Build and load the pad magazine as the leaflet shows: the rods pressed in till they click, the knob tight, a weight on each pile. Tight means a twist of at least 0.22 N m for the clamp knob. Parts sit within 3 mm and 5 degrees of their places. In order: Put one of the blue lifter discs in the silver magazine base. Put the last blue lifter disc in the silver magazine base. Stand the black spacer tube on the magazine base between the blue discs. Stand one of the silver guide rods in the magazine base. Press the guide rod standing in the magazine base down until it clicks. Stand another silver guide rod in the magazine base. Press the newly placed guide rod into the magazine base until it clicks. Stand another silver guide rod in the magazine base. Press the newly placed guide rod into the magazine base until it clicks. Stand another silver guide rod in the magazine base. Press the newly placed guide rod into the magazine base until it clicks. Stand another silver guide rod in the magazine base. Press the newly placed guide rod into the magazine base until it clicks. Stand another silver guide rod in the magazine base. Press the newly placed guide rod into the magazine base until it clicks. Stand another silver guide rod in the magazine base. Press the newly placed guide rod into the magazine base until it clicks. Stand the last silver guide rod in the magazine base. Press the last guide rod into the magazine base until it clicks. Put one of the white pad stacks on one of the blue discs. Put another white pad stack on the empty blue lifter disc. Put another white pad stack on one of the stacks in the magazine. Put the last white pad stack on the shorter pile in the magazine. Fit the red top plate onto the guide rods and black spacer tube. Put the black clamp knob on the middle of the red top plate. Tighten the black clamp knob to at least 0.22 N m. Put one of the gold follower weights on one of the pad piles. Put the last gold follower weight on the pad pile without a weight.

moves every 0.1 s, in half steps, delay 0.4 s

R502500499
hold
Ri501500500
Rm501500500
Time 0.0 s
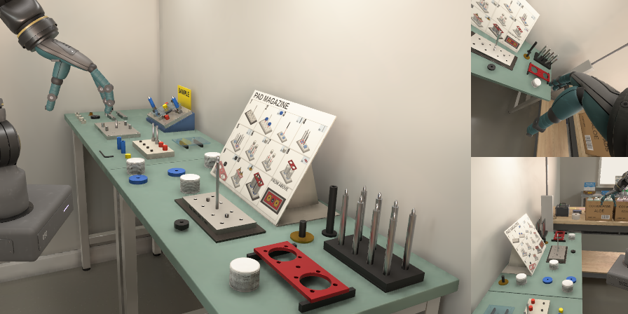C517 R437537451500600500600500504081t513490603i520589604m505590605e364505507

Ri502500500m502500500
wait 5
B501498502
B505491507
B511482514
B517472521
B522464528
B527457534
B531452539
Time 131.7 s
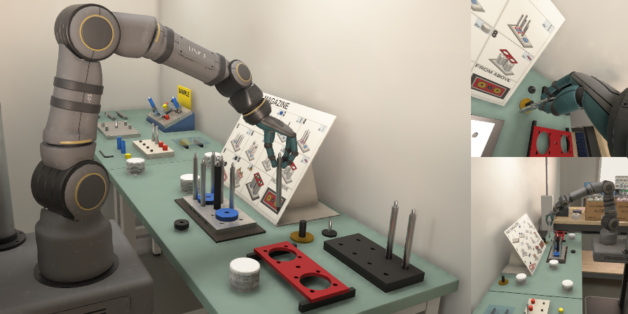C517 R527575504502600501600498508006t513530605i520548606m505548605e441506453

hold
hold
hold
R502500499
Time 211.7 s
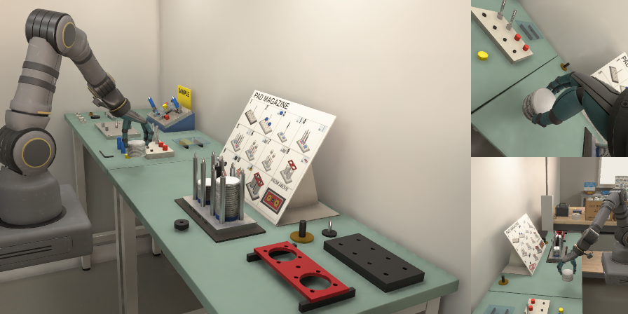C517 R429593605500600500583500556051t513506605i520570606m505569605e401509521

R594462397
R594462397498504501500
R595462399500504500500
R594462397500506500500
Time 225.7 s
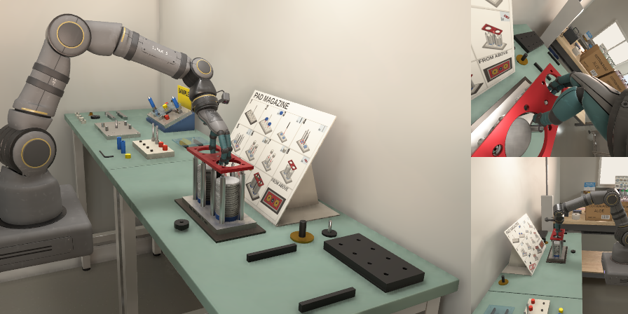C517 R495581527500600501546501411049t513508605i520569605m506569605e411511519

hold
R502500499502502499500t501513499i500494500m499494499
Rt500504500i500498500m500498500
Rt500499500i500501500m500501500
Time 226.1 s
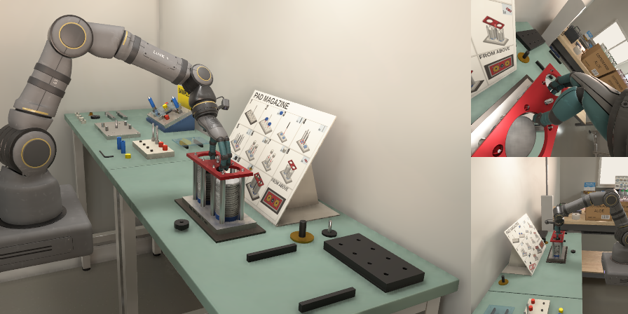C517 R494584527500600501546501411049t513508605i520569605m506569605e412512520

R502496499t500499500i500501500m500501500
R500482500t500498500i500502500m500502500
R498466496501498502500t500498500i500503500m500502500
R484456484500494500500t500495500i500506500m500506500
R465456464498490501500t500495500i500507500m500507500
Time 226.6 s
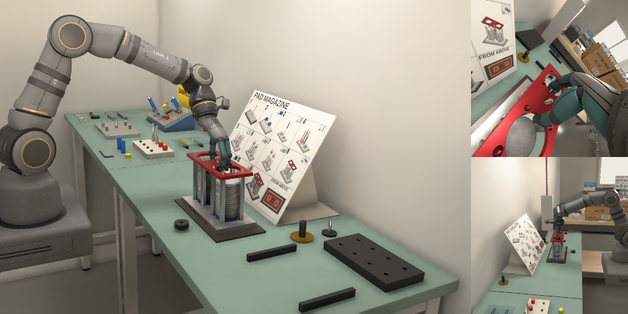C517 R495584527501600501545501411052t512506605i520570605m506570605e412512520

R444470442498486501500
R426490426498484501500
R420516418498482501500
R421540422498482501500
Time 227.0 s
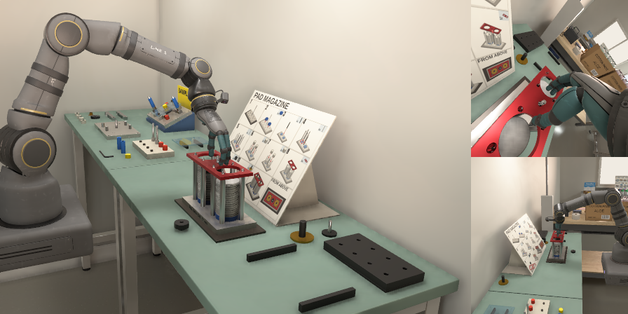C517 R493579526500600501546501411059t512503605i520575605m506574605e410511518

R437570438498482501500
R457594458498482501500m499500500
R476608477498482501500
R490610490501484502500
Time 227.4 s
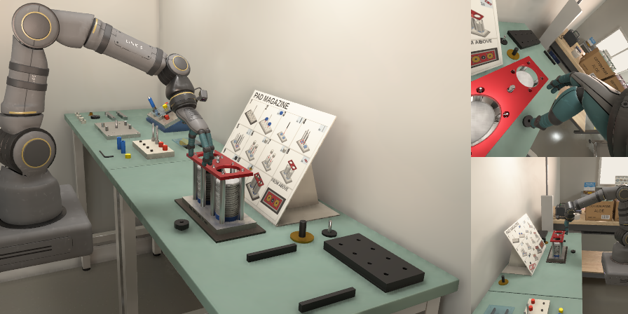C517 R482578514500600501554500416066t512500605i520578605m506578605e399506506

R496596497501486502500
R500574500
R500544500500494500500
R499522498
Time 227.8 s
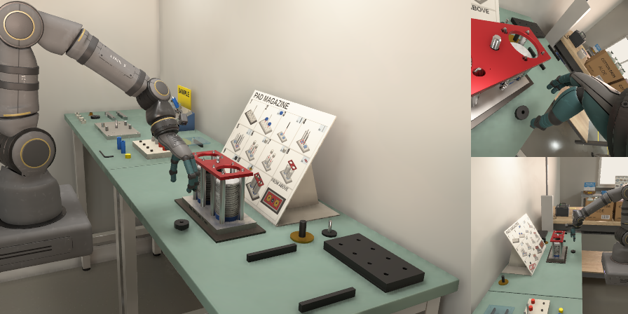C517 R475593507500600500563499422066t512500605i520579605m505578605e394505500

hold
hold
hold
R503512501t500503500i500497500m500497500
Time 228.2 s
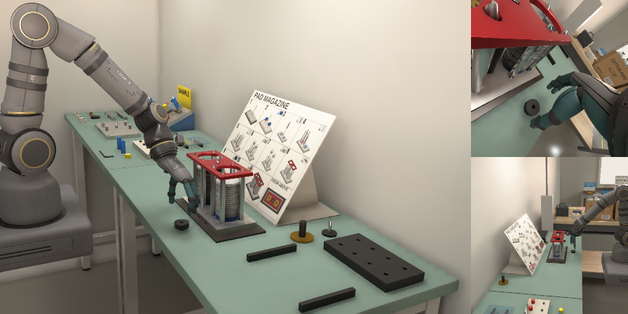C517 R474605507500600500567500426066t512500605i520579605m505578605e399506505

R503524501t500505500i500495500m500495500
R503538501i500495500m500495500
R503544501t500505500i500495500m500495500
R502544499t500505500i500495500m500495500
R502540499t500501500i500499500m501500500
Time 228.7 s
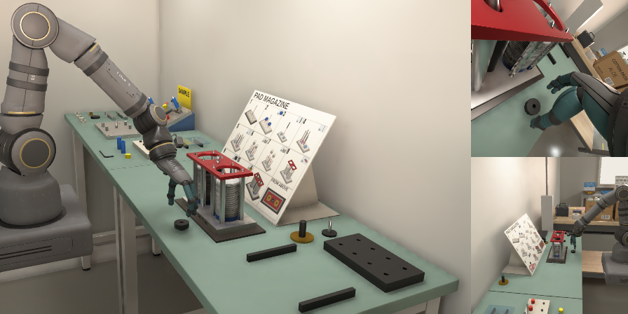C517 R474605507500600500567500426065t512500605i520578605m505578605e400506505

R502528499t500505500i500497500m500498500
Rt500501500i500499500
R500504500t500504500i500497500m500497500
Rt501510499i500494500m500494499
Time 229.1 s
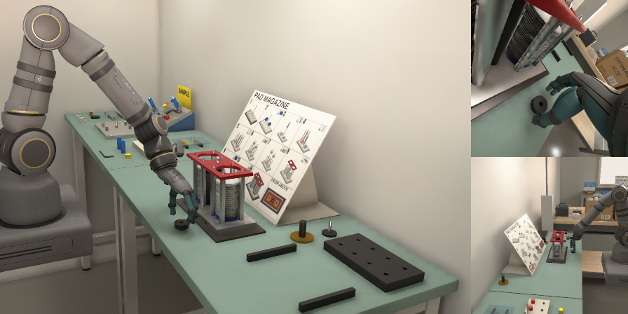C517 R474612507500600500567500426053t513506605i520572605m505572605e404507510

Rt500501500i501500500m501500500
Rt500498500i500502500m500501500
Rt500502500i500496500m500496501
Rt500504500i500495500m500495500
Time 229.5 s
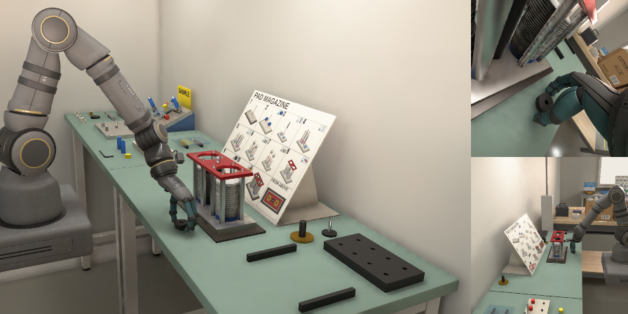C517 R474616507500600500567500426048t513509605i520570605m505570605e406508512

Ri500495500m500495500
Rt500504500i500495500m500495500
Rt500504500i500495500m500495500
Rt500504500i500495500m500495500
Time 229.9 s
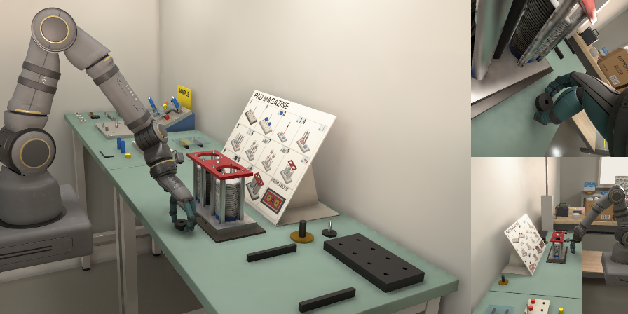C517 R474616507500600500567500426044t513511604i520568605m506568605e406508512

Rt500499500i500499500m500495500
Rt500502500i500498500m500499500
Rt500507499i499497499m500498499
Rt501512498i499495499m500497499
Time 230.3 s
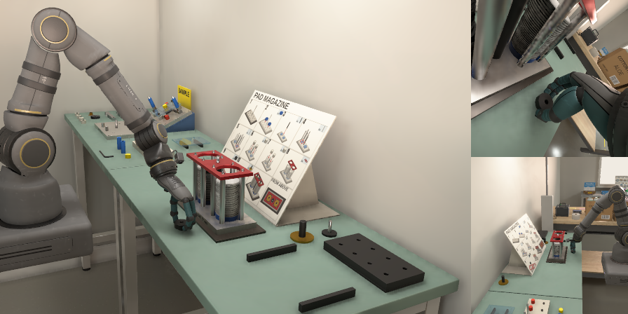C517 R474616507500600500567500426032t513517604i520561605m505561605e406508512

Rt501512498i499495499
Rt501512498i499494499m500494499
Ri499493499m500494498
Rt500511498
hold
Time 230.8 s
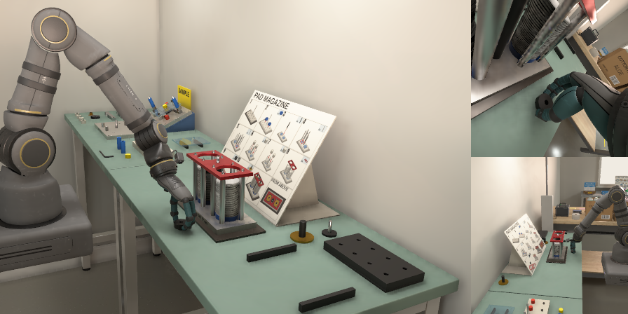C517 R474616507500600500567500426029t513518605i520559605m506559605e406508512

hold
R502478499
R502456499
R502428499500498500500
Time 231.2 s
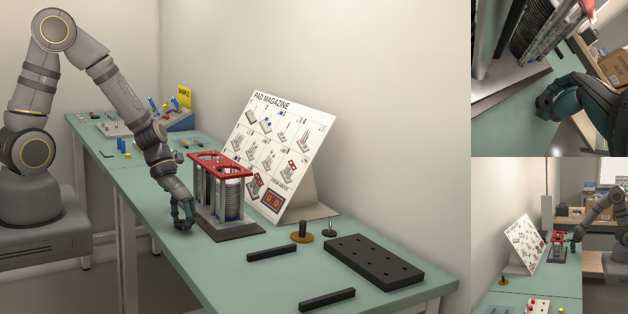C517 R474616507500600500567500426028t513518605i520559606m506559605e406508512

R502410499500494500500
R503390501500486500500
R505376504500474500500
R518370516500466500500
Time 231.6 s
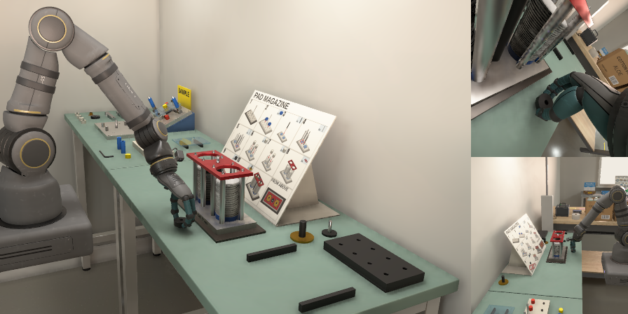C517 R474613507500600500567500426028t513518605i520559606m506559605e405508510

R533376532500460500500
R556394554500460500500
R573414572499460503500
R584430584500462500500
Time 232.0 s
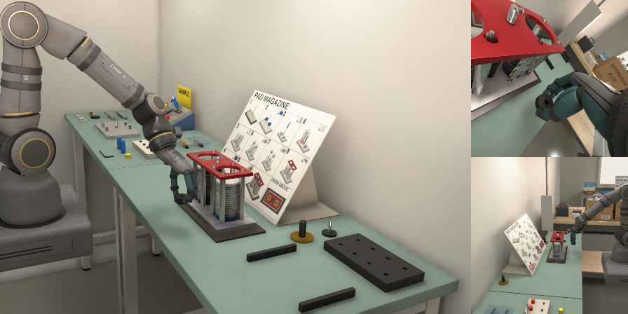C517 R475596508500600500572500431028t513518605i520559606m506559605e394505500

R585444586500462500500
R568474568500466500500
R546504543500472500500
R525518521
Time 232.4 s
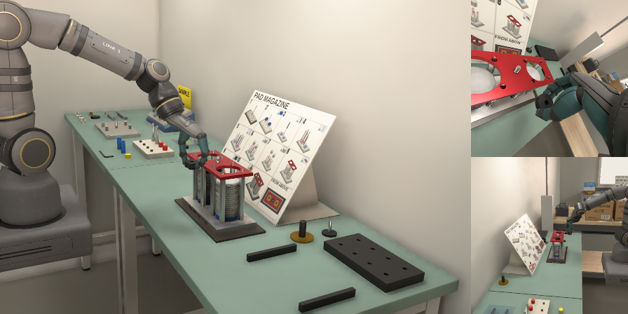C517 R482578515500600500585500448028t513518605i520559606m506559605e390505496

hold
hold
hold
hold
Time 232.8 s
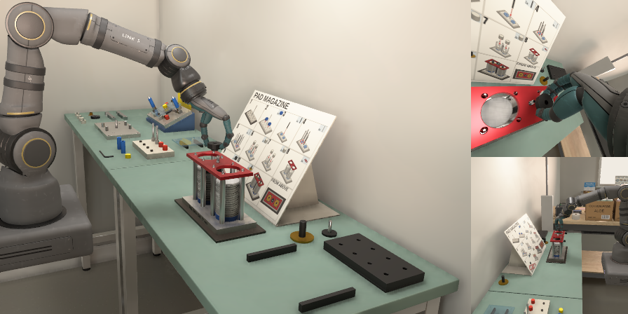C517 R493572526499600499594500466028t513518605i520559606m506559605e398506504

R500508500502498499500
R500518500
R500526500
R502528499
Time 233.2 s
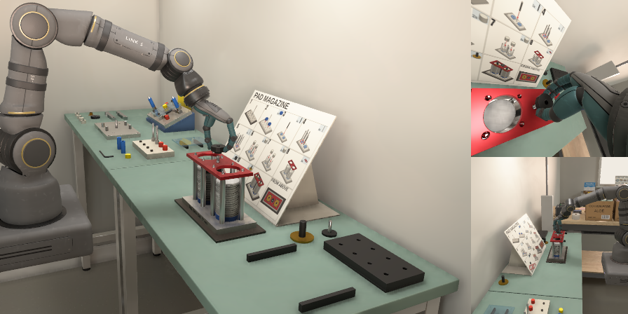C517 R495574527500600500595500469028t513518605i520559606m506559605e399506505

R502520499
hold
hold
hold
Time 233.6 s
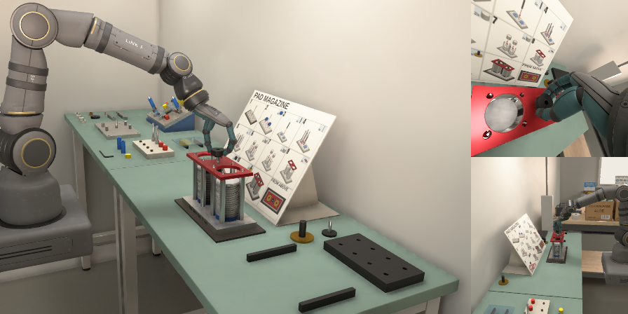C517 R495577528500600500595500470028t513518605i520559606m506559605e399506505

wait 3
R501500497
hold
hold
R501500497500524500500
R503500496500550500500
R503500496500582500500
R503500496500602500500
R503500496499614498500
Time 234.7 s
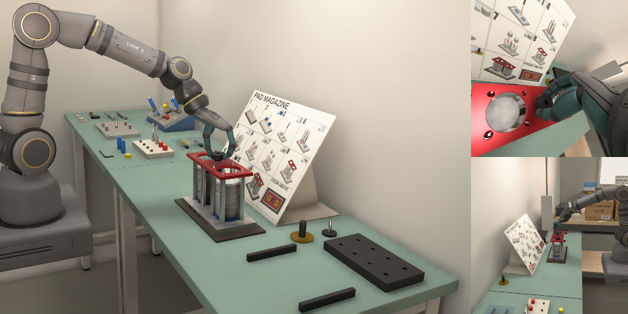C517 R495579527500600500595500470028t513518605i520559606m506559605e400506506

R501500497497618499500
R501500497498620501500i500496499m499496499
R501500497500620500500
R501500497500620500500
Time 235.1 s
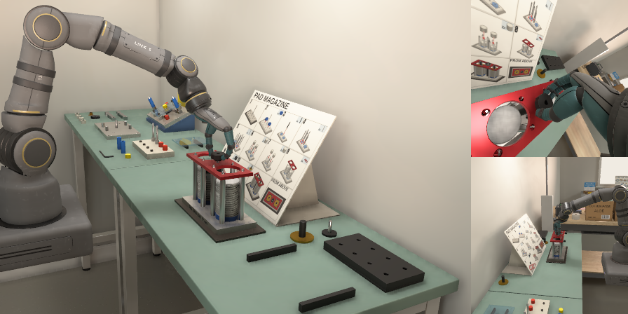C517 R495578527500600501578501437028t513517605i520558606m506559605e404508512

R501502497500618500500
R501502497500606500500
R501502497501590502500t503513497
R501500497501560502500
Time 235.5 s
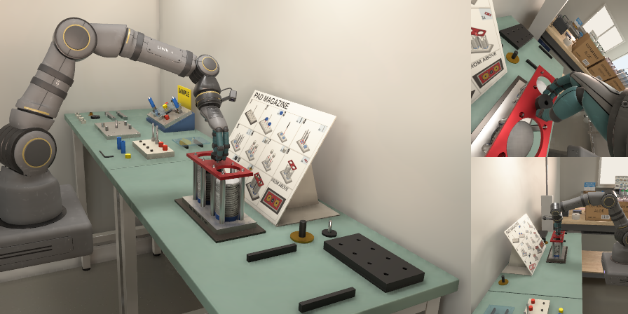C517 R495579527500600500522500402028t512517605i520558605m505559605e415515524

hold
R501500497
hold
hold
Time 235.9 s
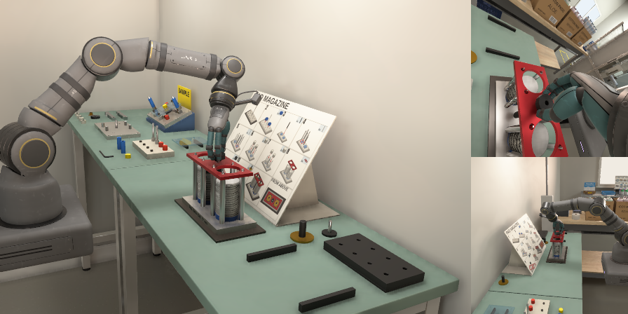C517 R495579527501600500461500408028t511518605i521558605m505559605e427526530

R501500497500498500500t502509498m500496499
R501500497500496500500t501503500i500499500m500499500
R501500497500494500500t500499500i500501500m500501500
R501500497500488500500t500499500i500502500m500502500
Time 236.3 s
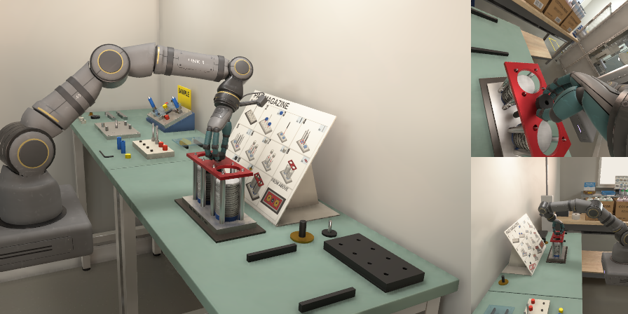C517 R495579527500600500449500414028t512518604i521558605m505559605e430528530

R502500499500466500500t500499500i500503500m500503500
R502500499500438500500t500498500i500503500m500503500
R502500499500404500500t500495500i500507500m500506500
R502498499500380500500t501494500
R500498500500366500500t501496500
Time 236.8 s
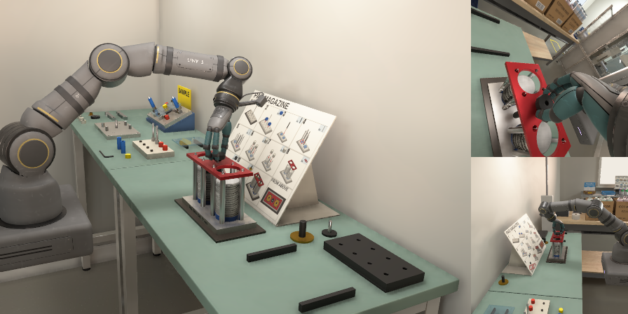C517 R495579527500600500452500412031t512516605i521559605m505560605e430528530

R500498500500360500500t501499500
R501500502500358500500t500501500i499500500
R501500502500358500500t500502500
R499500503500358500500
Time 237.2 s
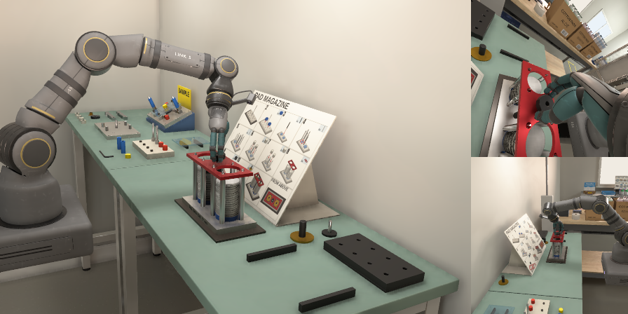C517 R495579527500600500494500400041t512512605i521565606m505565606e420520528

R500498500499362498500
R500498500501376497500
R500498500502392499500
R502498499502404499500
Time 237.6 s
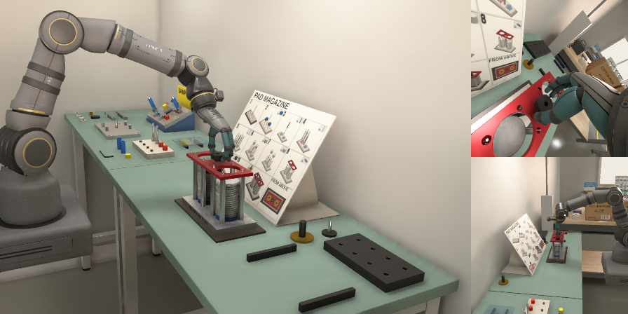C517 R495579527500600500567500426043t513511605i520567605m505567605e407509515

R504498498502410499500
R505498497502412499500
R505496497502412499500
R504496500502400499500
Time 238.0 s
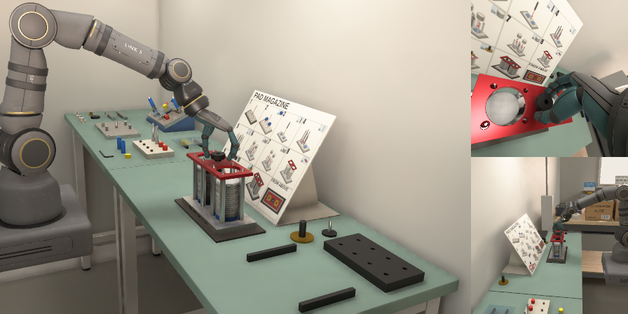C517 R494579527499600500599501490042t513512605i520566605m505567605e399506504

R504496503502382499500
R504498503502366499500
R504498503504360498500
R503498501504358498500
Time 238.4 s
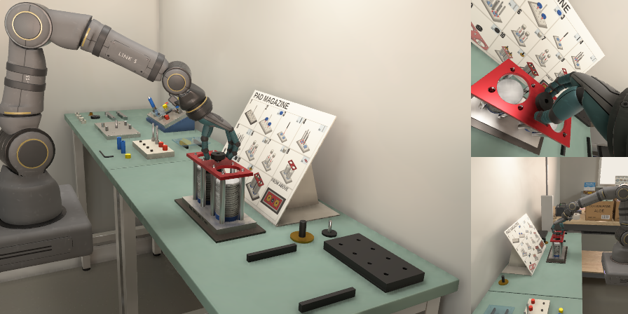C517 R494579527499600499592501539042t513512605i520566605m505567605e399506503

R500500500503358501500e615560524
R499500498501356502500
R499502498499358503500
R499502498499368503500
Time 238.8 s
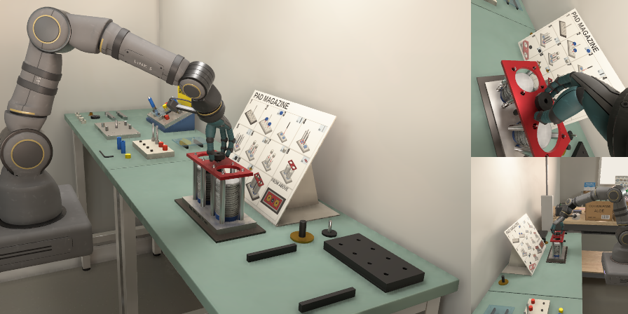C517 R495579527500600499546501589042t513512605i520566605m505567606e411509507

R498502496499386503500
R498502496499420503500
R499500498501456502500
R499500498
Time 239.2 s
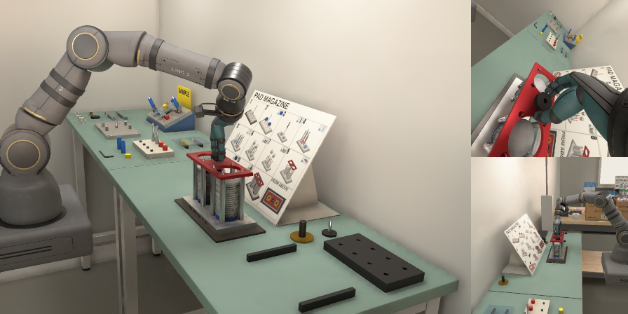C517 R495578528501600500468501595042t513512605i520566605m505567605e429519510

hold
hold
hold
R500500500t500504500i500496500m500496500
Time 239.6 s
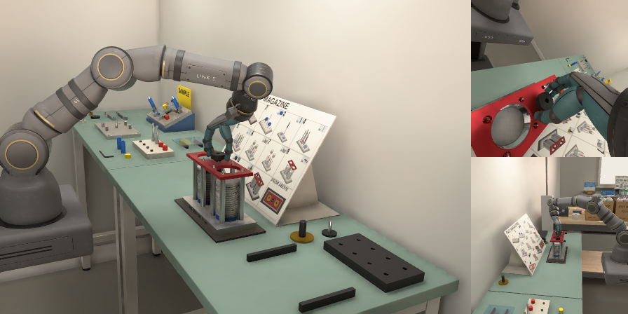C517 R495579527501600500425500566042t513512605i520566605m505567605e438528511

R498500501500504500500t500505500i500495500m500495500
R499500503500506500500t500505500i500495500m500495500
R499498503500508500500t500505500i500494500m500495500
R499498503500508500500t500505500i500494500m500495500
R500498500500512500500t500501500i500494500m500494500
R500500500500532500500t500502499i500498499m500499499
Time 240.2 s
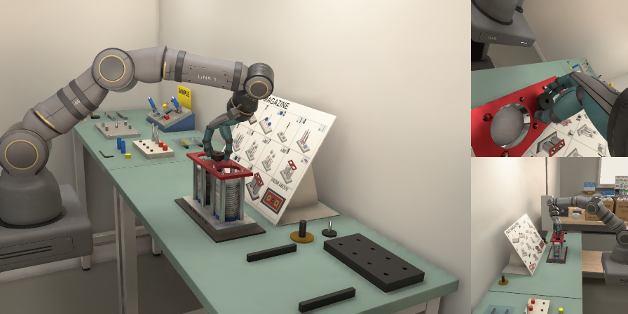C517 R495579527500600500424500565037t513514605i520564606m505564606e439528511

R500500500500560500500t500507499i500497499m500498499
R502500499500594500500t501512497i499496498m500497498e441444496
R502498499500618500500t502513498i499495499m500496499
R502498499500634500500i499494499m500495499
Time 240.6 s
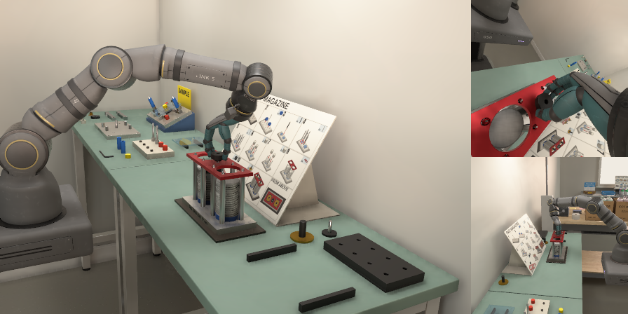C517 R494579528500600500427500568030t513517605i520559606m505559606e438527511

R500498500500640500500
R500498500502640499500
R500498500502640499500
R502500499502636499500
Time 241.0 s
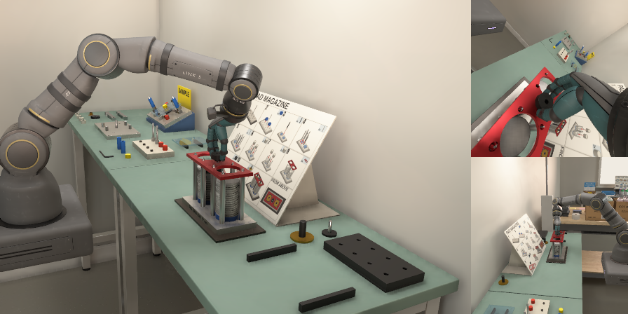C517 R494579528500600500463500593028t512518604i520559605m505559605e430520510

R502500499500632500500
R502500499499618498500t504512497
R502500499499604498500
R503500501501592497500
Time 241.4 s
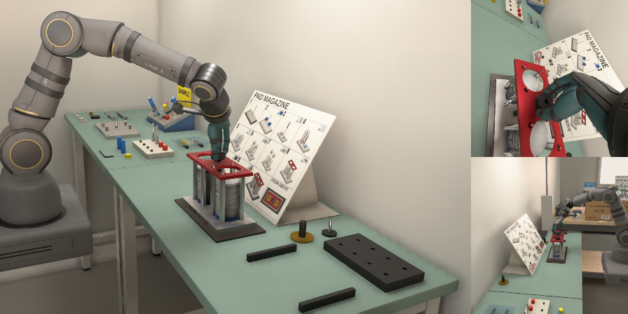C517 R495579528500600500540500592028t512518605i520559605m505558605e412509507

R503498501501590497500
R504498503499592498500
R504498503497594499500
R504498500497606499500i499492498m500495498
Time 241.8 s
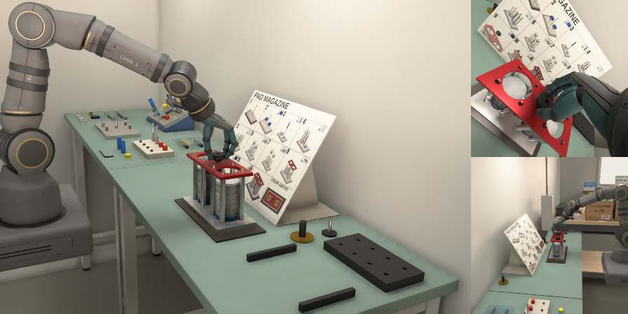C517 R494579527499600500590501544027t513519604i520559606m505559605e400506503

R504498500496620497500
R504498500496634497500
R504498500496640497500
R504498498497642499500
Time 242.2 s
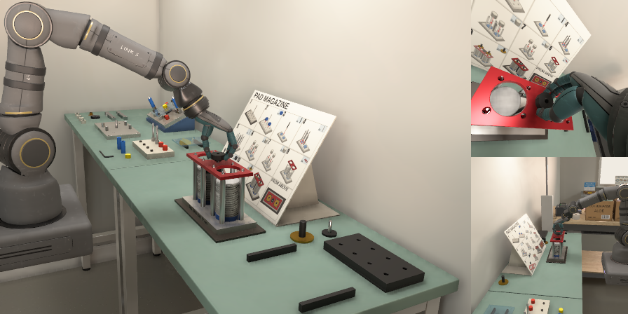C517 R494579527499600501600501494028t512519604i520559606m505559605e398505503

R504498498497640499500e578560599
R502498499498640501500
R502498499498640501500
R502498499498630501500
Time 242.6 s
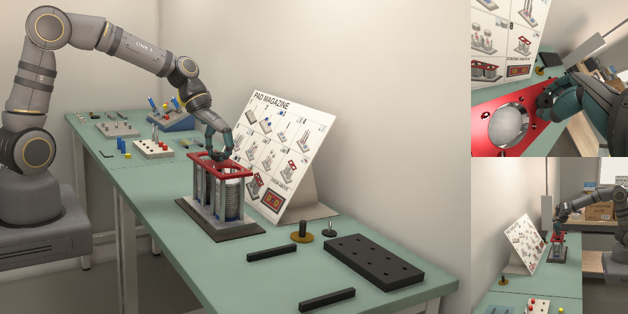C517 R494579527500600501572501431028t512518604i520558605m505558605e405508513

R502498499499614503500
R502498499499580503500t505513498i499495499m500497499
R502498499499546503500
hold
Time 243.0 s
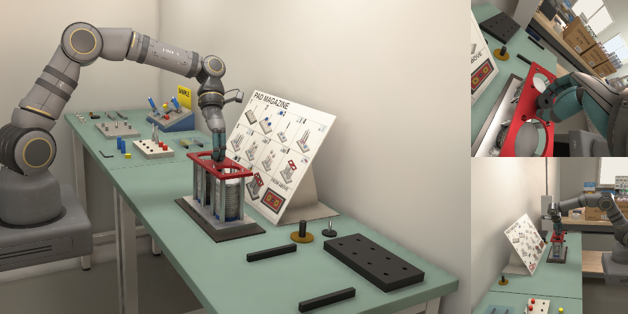C517 R494579527501600501501501400028t512517604i520558605m505558605e418518527

hold
hold
R503498496499498503500t504511498
R503498496498494501500t502505499i499497499m500498499
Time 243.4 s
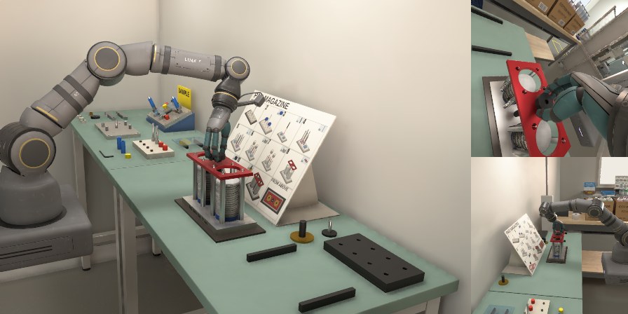C517 R494579527501600500451501413028t512518604i520559605m505559605e429528531

R503498496498492501500t500499500i500501500m500501500
R503498496500488500500
R503498496500466500500t500498500i500502500m500502500
R504498498500438500500t500498500i500502500m500503500
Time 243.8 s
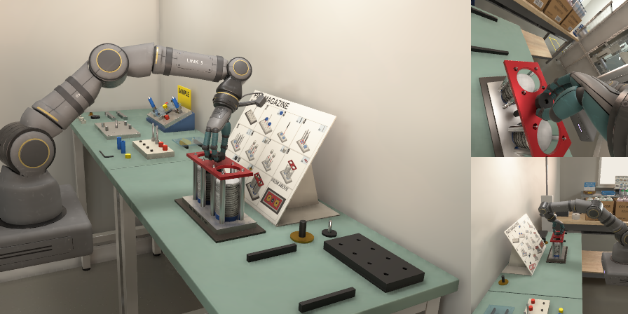C517 R494579528501600500449501414028t513518605i520559605m505559605e429528531

R502498499498404501500t501497500i500504500m500504500
R500498500498380501500t500495500i500506500m500506500
R500500500498366501500t500497500m501504500
R500500500498360501500i500503500
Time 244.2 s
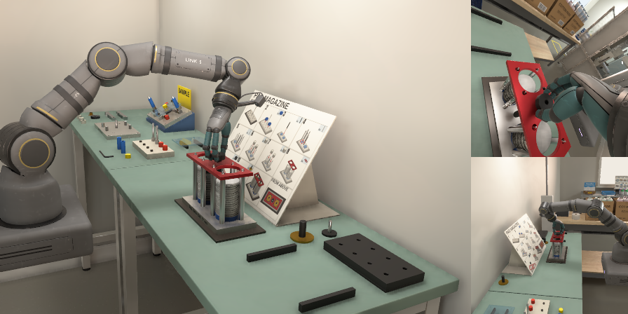C517 R494579527501600500455501411032t512516605i520560605m505560605e428527531

R500500500498358501500
R501500502500358500500
R501500502500358500500
R501498502500362500500
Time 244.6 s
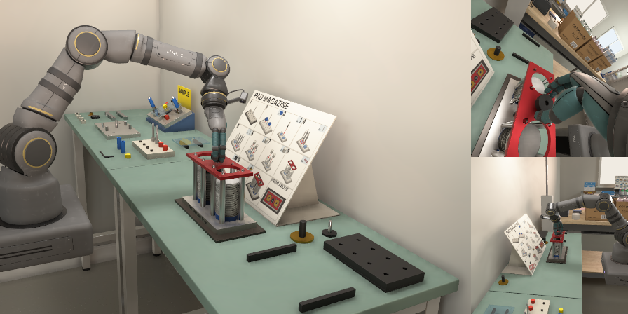C517 R495579527501600500513500401041t512512605i520566605m505566605e416517527

R501498502499374498500
R500498500501390497500
R502498499501404497500
R503498496502410499500
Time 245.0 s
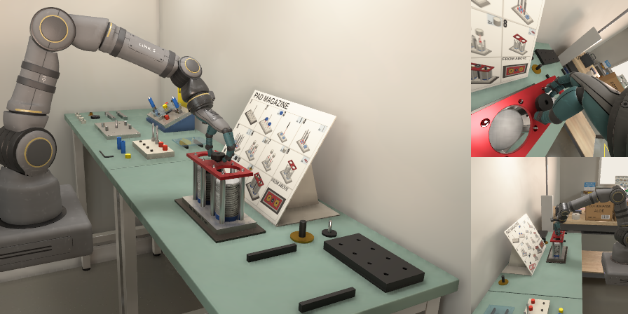C517 R495579527499600500580501441042t512512605i520567605m506566605e403508512

R505496497500412500500
R505496497500412500500
R504496500502402499500
R503498501502386499500
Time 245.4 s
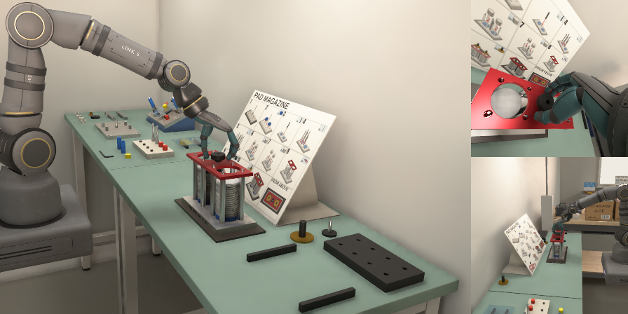C517 R494579528500600500600500503042t512512605i520567605m506566605e398506503

R504498503504372498500
R504498503504362498500
R504498503502358499500
R500500500503358501500
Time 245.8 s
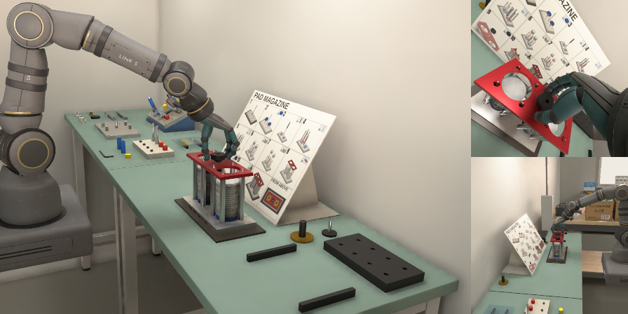C517 R494579527499600499586502551042t512512605i520567605m506566605e400506503

R499500498501358502500
R496502497501358502500
R498502496499368503500
R499502498499384503500
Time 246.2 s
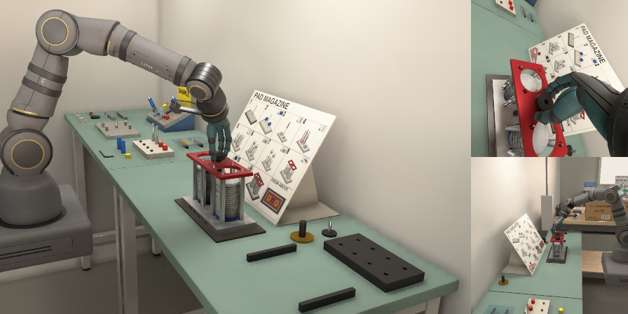C517 R495579528501600499530501596042t512512605i520567605m506566605e415511508

R499502498499416503500
R499500498499452503500
hold
R500500500500494500500
